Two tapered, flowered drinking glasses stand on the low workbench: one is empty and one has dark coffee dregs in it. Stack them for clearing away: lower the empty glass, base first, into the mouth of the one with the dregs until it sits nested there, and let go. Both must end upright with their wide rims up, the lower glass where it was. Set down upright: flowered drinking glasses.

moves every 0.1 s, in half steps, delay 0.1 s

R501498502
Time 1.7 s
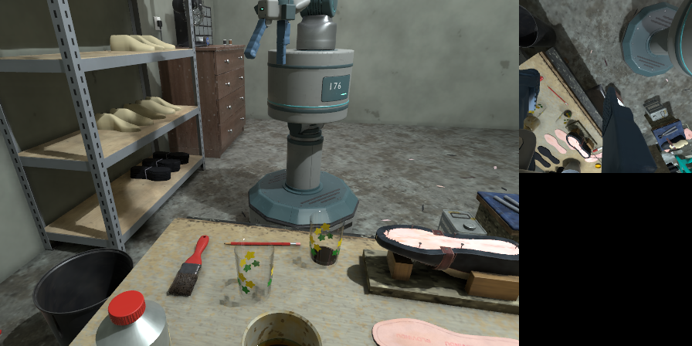C524 R513518477499600500583501556090e537378529

R501504502
R501518502e499520498
R499532503e500538500
R500542504e501546502
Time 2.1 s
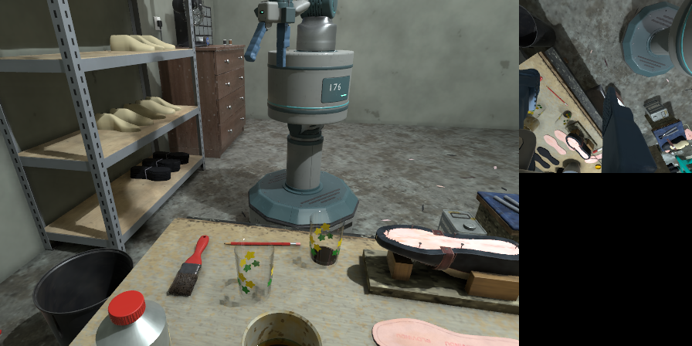C524 R513521477499600500583501556090e537379529

R501536502e501542502
R501526502e501532502
R501510502
hold
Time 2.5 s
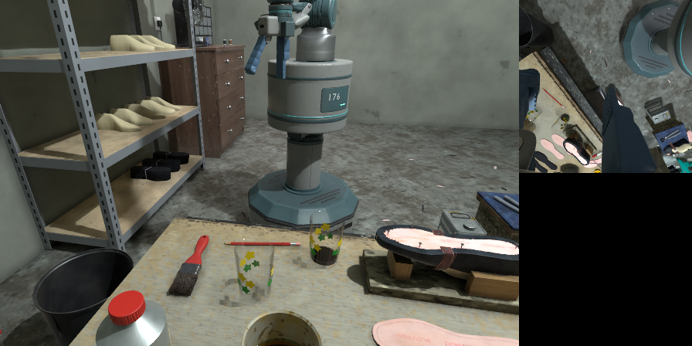C524 R513528477499600500583500556090e537388529

hold
hold
hold
R500506478496504497500
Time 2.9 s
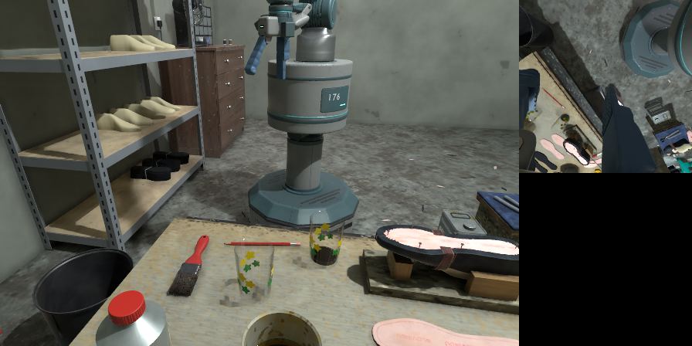C524 R513528477499600500583501556090e537388529

R500516448492510493500
R498526418487514489500
R497532400485516488500
R497534391482518487500
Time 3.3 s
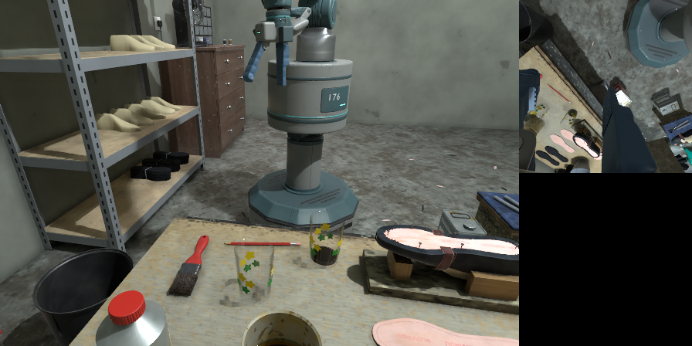C524 R513532465505600494587499549090e534392523

R498536388480518488500
R495536387478518489500
R495536387478518489500
R495534387479520490500
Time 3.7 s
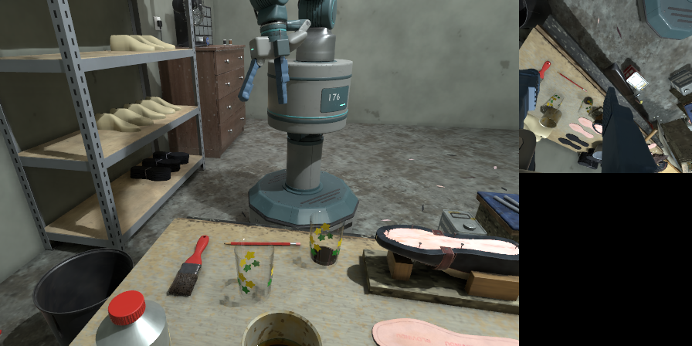C524 R512540441512597481592496538090e529402510

R496534389479520490500
R496536389477518491500
R494538388477518491500
R494538388478518493500
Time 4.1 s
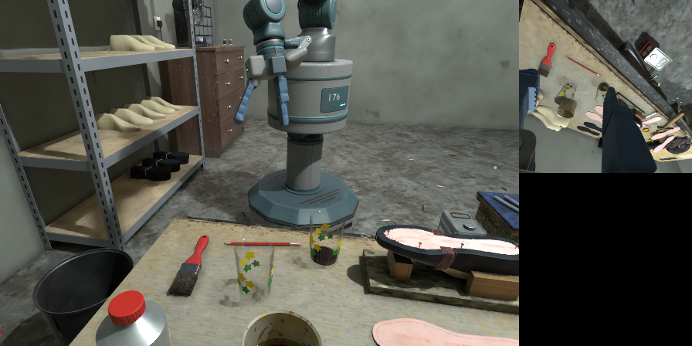C524 R511549418515593466596494527090e526415498

R494538388477518494500
R495538390477518494500
R493540391477520494500
R493542391477520494500
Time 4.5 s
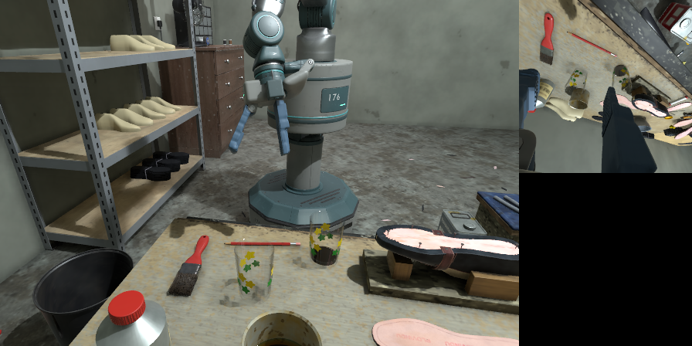C524 R510557395514587452599492515090e524430487

R494544393478518496500
R492542403479516495500
R494540415480516497500
R494534436483514498500
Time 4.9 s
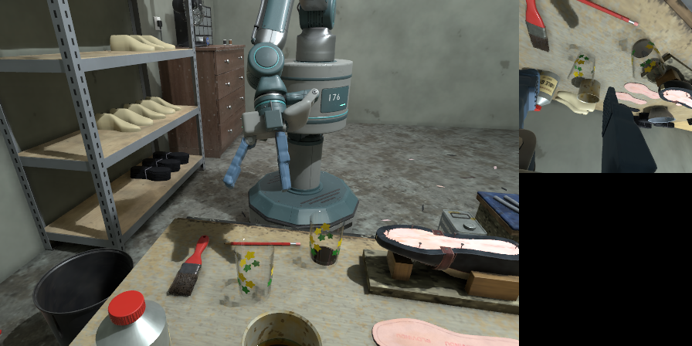C524 R508567374511579439599490504090e524449479

R497526454487510498500
R496512475
R497502490
R499496498
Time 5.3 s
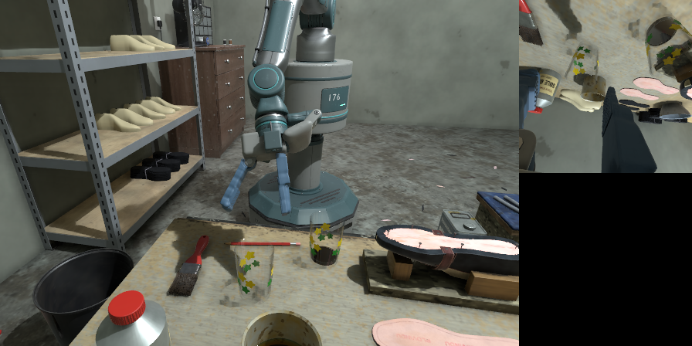C524 R508573365509575434599488500090e525461475

R498496501497502499500
hold
hold
R500508487
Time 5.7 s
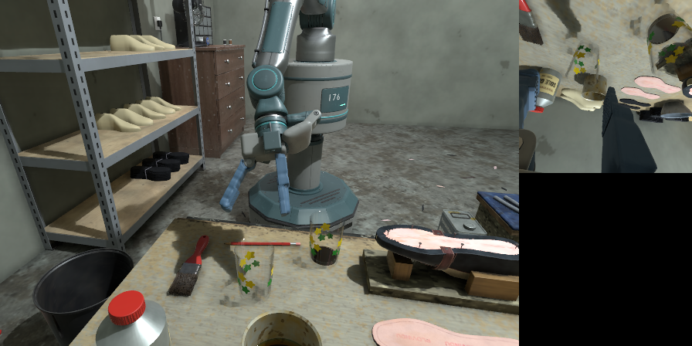C524 R507573365508574433599488499090e525461475

R499520469
R497540456
R496548453
R495548460
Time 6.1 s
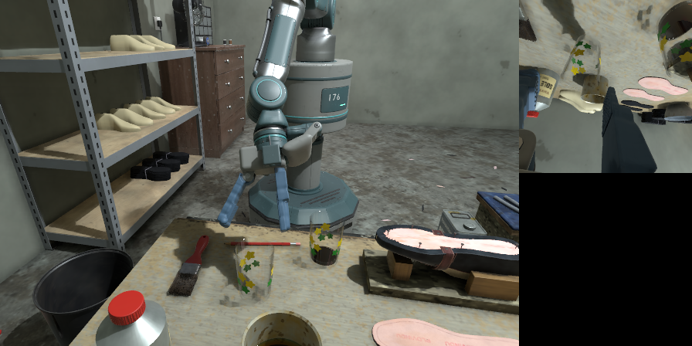C524 R507579358508574434599488499090e525471474

R496536471
R495522482
R493512490498500501460
R492502497498500501460
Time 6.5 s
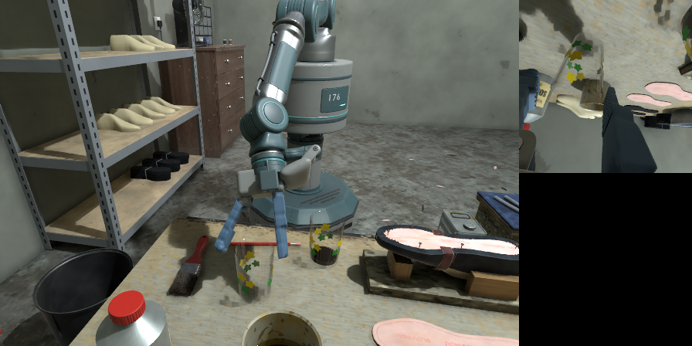C524 R505586352508574434599488499090e525491474

R495498503498500501460
R498496505498500501460
R500496504498500501490
R500496504500500500490
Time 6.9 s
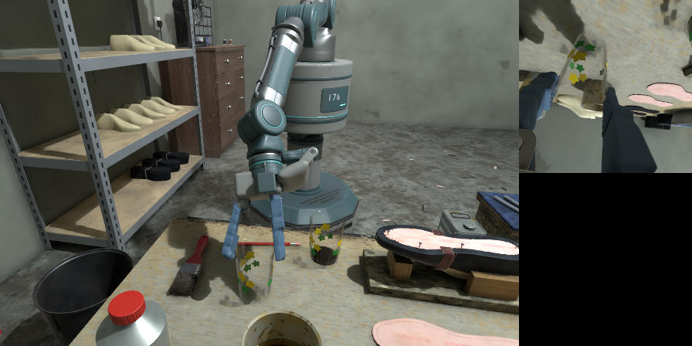C524 R504587351508574433599488499071e525494474

R500496504500500500490
hold
hold
hold
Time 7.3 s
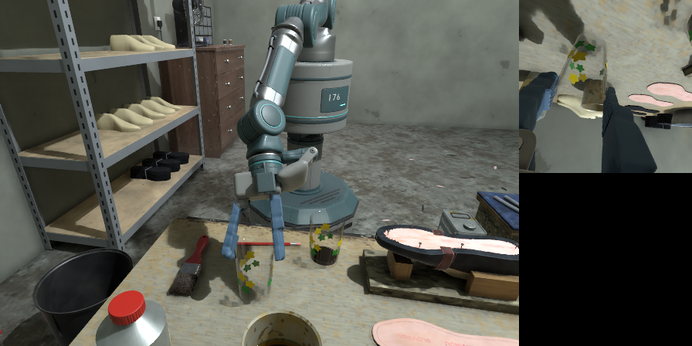C524 R504587351508574433599488499071e525494475

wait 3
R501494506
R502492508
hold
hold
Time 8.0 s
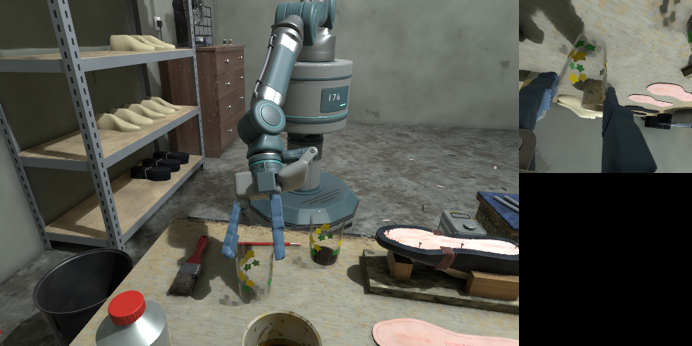C524 R504587352508574433599488499071e525493474

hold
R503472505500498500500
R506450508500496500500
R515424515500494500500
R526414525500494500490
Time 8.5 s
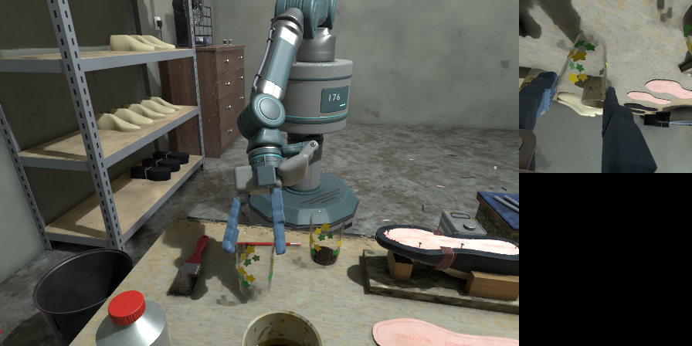C524 R505582352509574433599488500072e525487474

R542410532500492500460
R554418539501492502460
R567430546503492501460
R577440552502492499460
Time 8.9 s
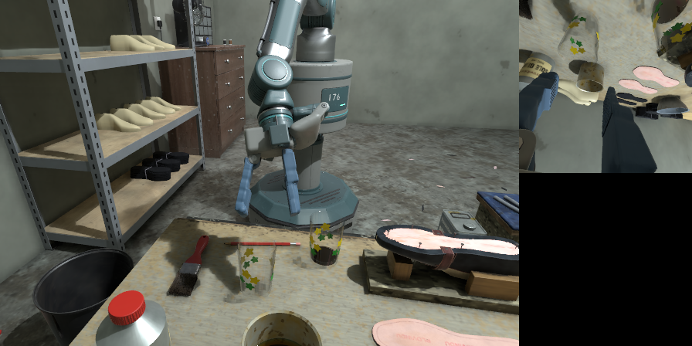C524 R512565357512573433599489505062e527462474

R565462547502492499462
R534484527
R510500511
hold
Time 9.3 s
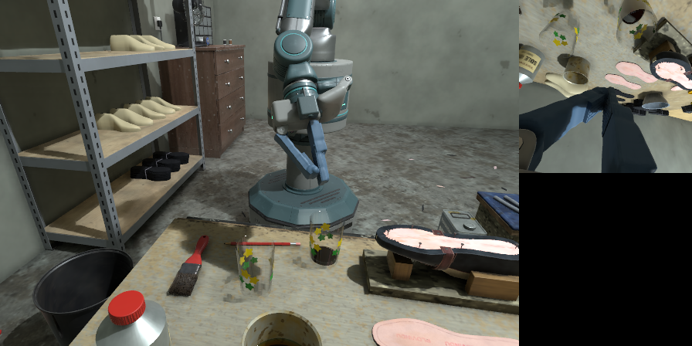C524 R524557365514574434599489509000e532447477

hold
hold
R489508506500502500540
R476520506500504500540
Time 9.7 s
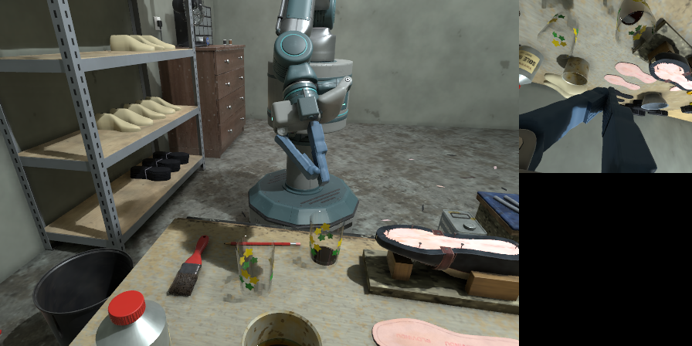C524 R524557365515574435599488509000e532447477

R460534510502508499540
R451540510503510501540
R452544512503510501540
R457540509503508501535
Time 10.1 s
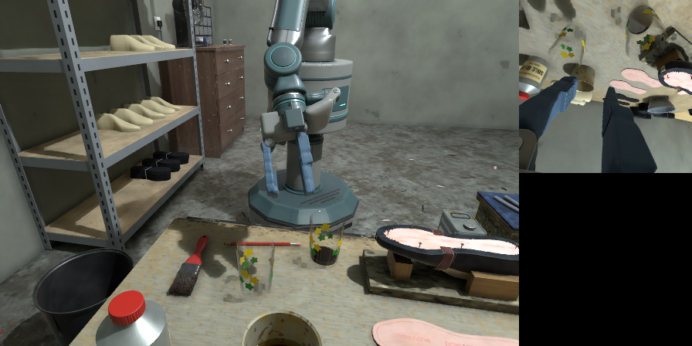C524 R517564366512575435599488504055e529452476

R464530510502508499500
R474520507
R487510505
R496504505501502502500
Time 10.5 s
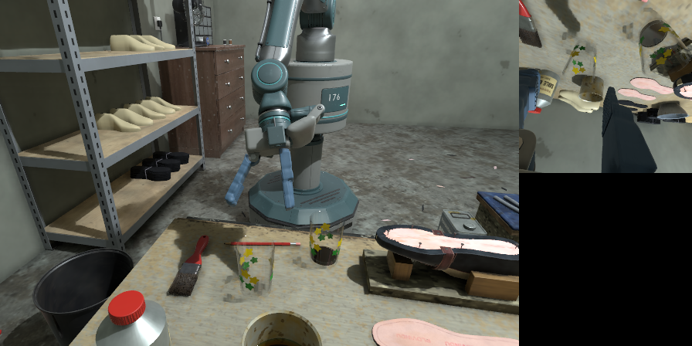C524 R509572367509576436599488499090e525458476

hold
hold
hold
R498510488
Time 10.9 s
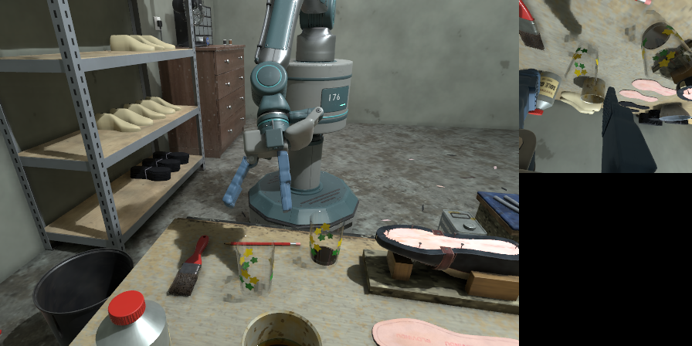C524 R508573368508576436599488498090e525459476

R493524470
R493544456
R492550450497500499500
R494550458
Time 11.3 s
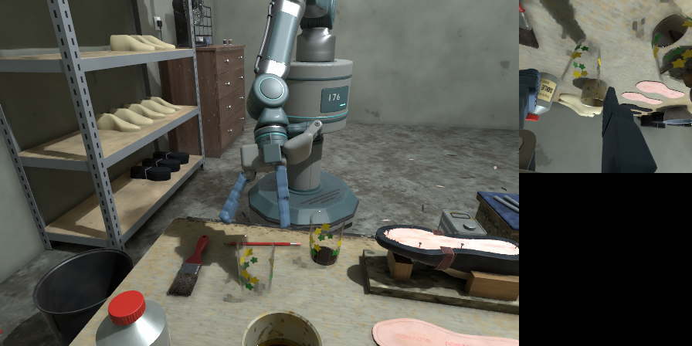C524 R507579361508577436599488498090e525469474

R493538470
R493522481
R491510491498500501460
R492502497498500501460
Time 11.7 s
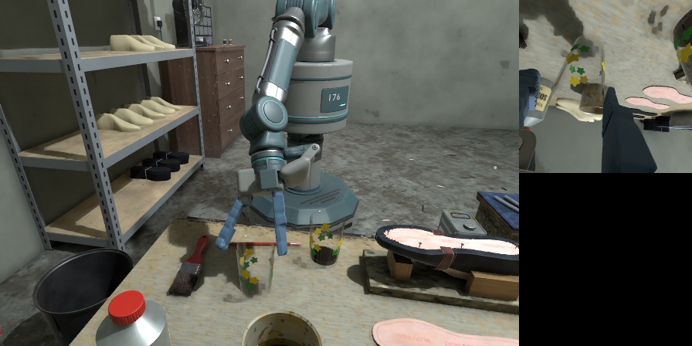C524 R505587355508576436599488498090e525488474

R496498500498500501460
hold
R500498504500500500460
R500498504500500500490
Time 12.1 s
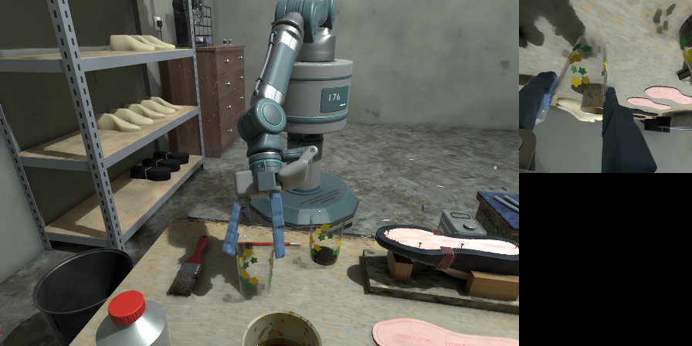C524 R504588354508576436599488499072e525491474

R500498504500500500490
R500498504500500500490
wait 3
R503476505
R506454508500498500500
R514424510
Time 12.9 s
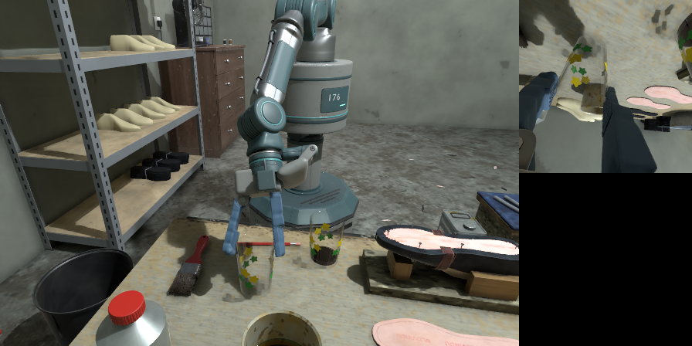C524 R505586354508576436599488499071e525490474

R525412518500496500500
R539408527500496500500
R552414536502494499500
R567424542502494499500
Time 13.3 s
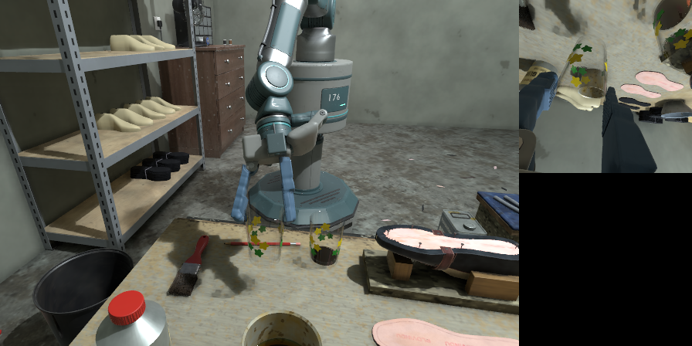C524 R510569358510576435599488501071e526468474

R573436545
R583454551501496502500
R587472554501494502500
R581490552
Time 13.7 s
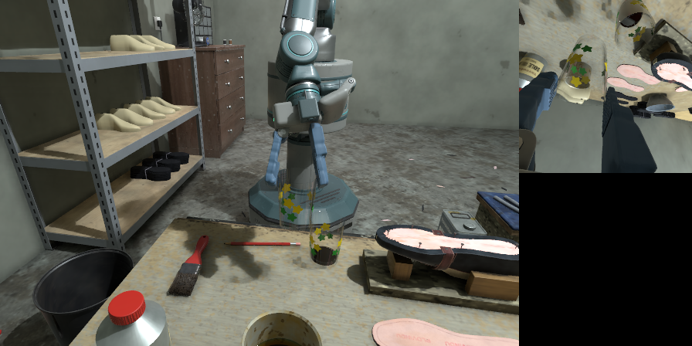C524 R526558367511576436599488504071e533447476

R569504545502496499500
R552512534502496499500
R535512524
R518506513
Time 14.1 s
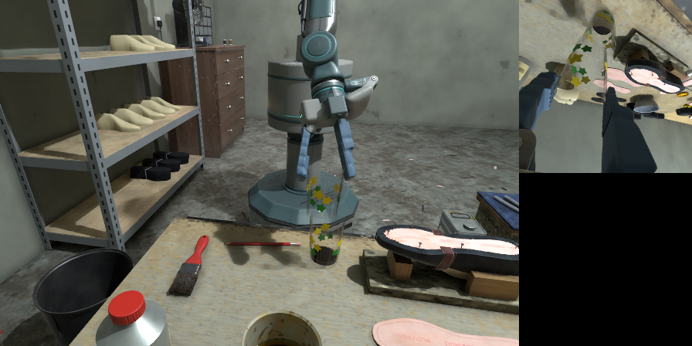C524 R539560374513576437599488506071e540440478

R509500509
hold
hold
R501496502
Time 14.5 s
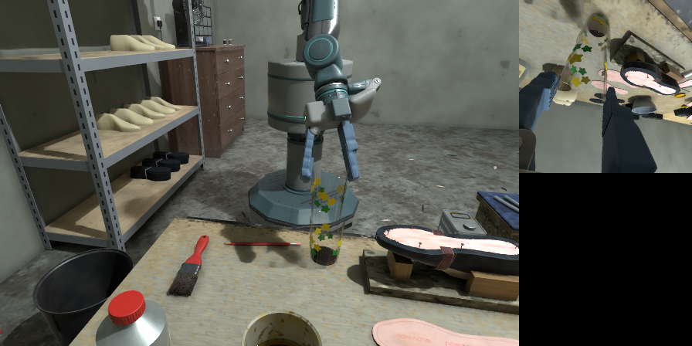C524 R541560375514577437599488507071e542440478

hold
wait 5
R501496502
hold
hold
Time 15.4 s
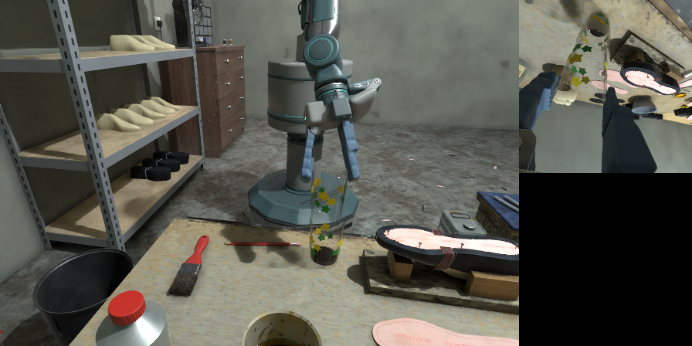C524 R541560375514576437599488507071e542440478

hold
R504500503498500501500
R506506503
R505514504498500501500
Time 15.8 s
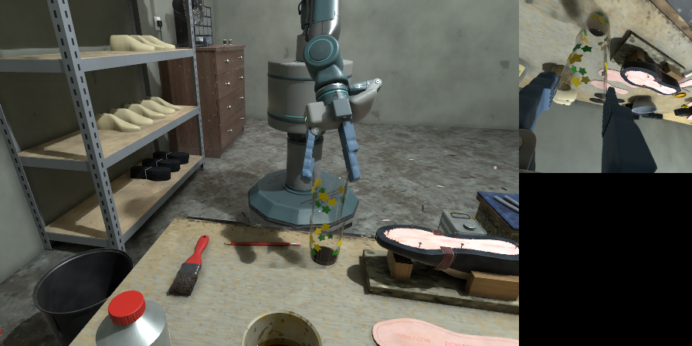C524 R541561375513576437599488507071e542440478

R502518504
hold
R501500502
hold
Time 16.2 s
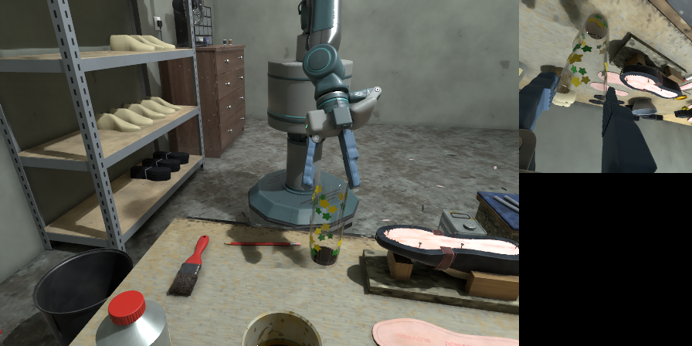C524 R541564375513576436599488507071e542443477

hold
R500512504
R500526504
R499532503
R501526502
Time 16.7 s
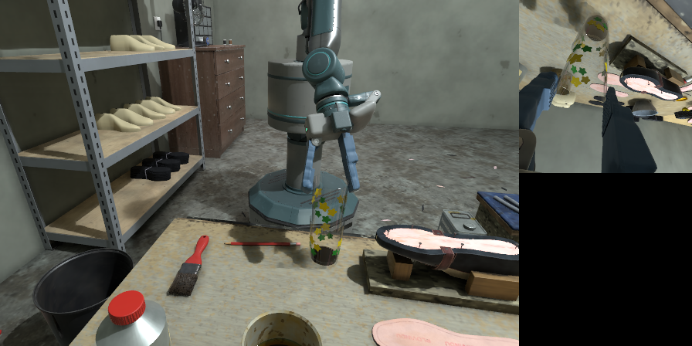C524 R541567375513576436599488507071e542445476

R502518504
R502512504
hold
R500500504
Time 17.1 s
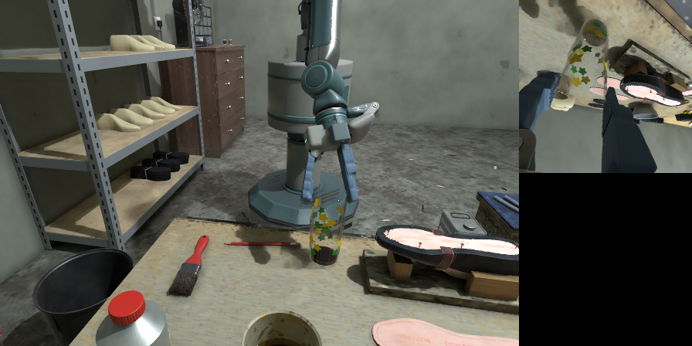C524 R541572375513576436599488507071e542449474

hold
hold
R500500504500500500518
hold
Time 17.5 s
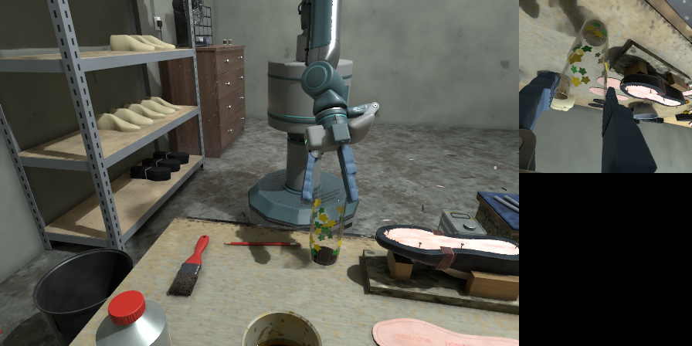C524 R541572375513576436599488507071e542449474

hold
hold
hold
hold
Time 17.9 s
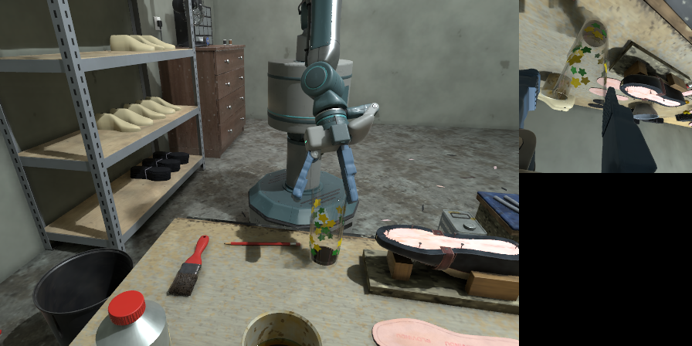C524 R541572375513576436599488507089e542449474

R502494504
R507488505
R510472515
R511452530
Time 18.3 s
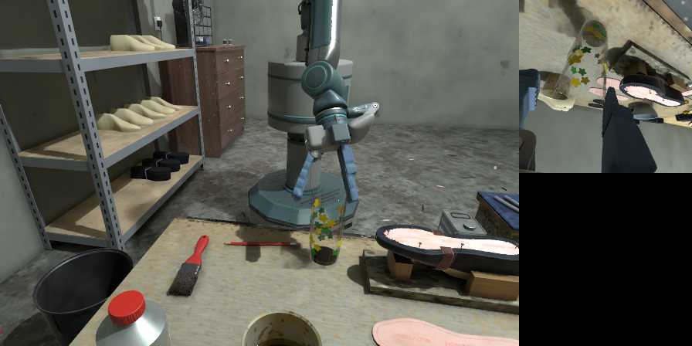C524 R542572375513576436599488507089e542448475

R508432545
R506420560
R504422559
R503436550
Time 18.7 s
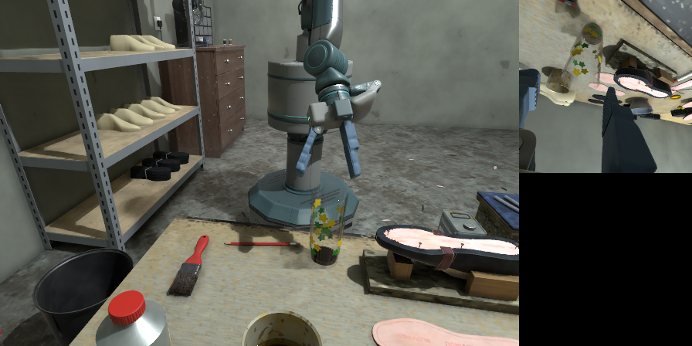C524 R544560383513576436599488507089e543434480

R501462533
R502482517
hold
hold
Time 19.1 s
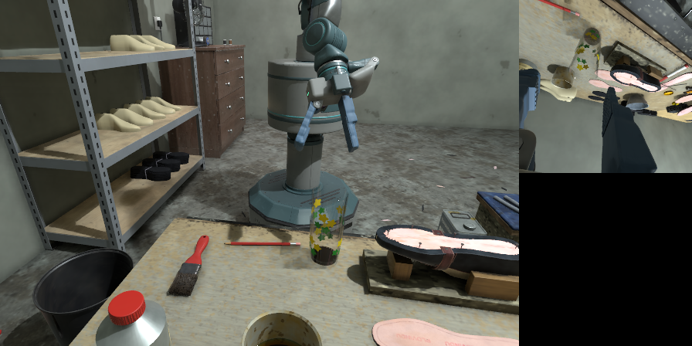C524 R544551390513576436599488507089e543425486

hold
hold
hold
hold
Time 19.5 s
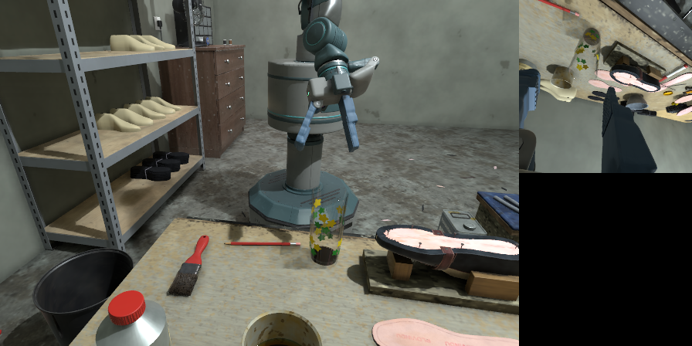C524 R544551390513576436599488507089e543425486

hold
hold
hold
hold
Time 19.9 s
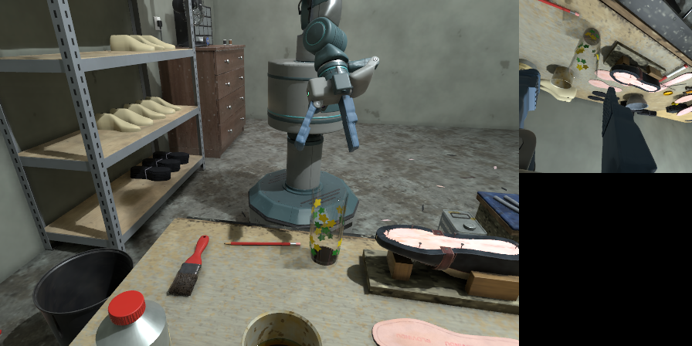C524 R544551390513576436599488507089e543425486

hold
hold
hold
hold
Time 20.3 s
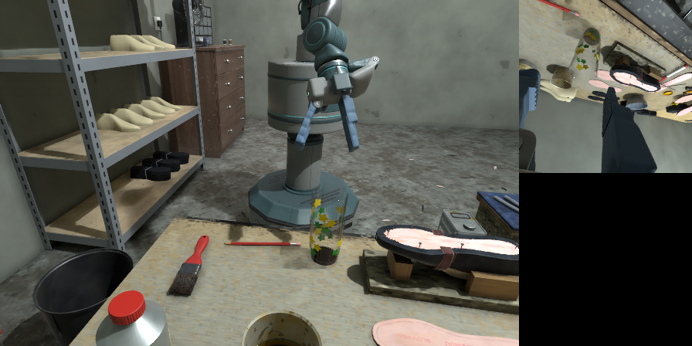C524 R544551390513576436599488507089e543425486

done
